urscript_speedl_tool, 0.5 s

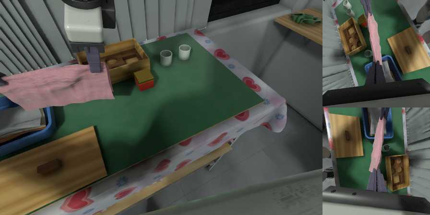R -156 242 304, -25 94 22, -20 -27 94, 2. L -362 242 259, 21 92 32, 20 28 -94, 2. Base. Head -12 53. Camera 457, 0 80 60, 100 0 0

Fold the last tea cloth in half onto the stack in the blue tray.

speedl(in_tool([0.035, -0.006, 0.005, -0.02, 0.01, 0.00]), a=5) # right
rq_move(250) # right
speedl(in_tool([-0.034, 0.002, -0.010, 0.03, 0.01, 0.03]), a=5) # left
rq_move(250) # left
set_base([0.000, 0.000, 0.000])
set_head([0.00, 0.00])
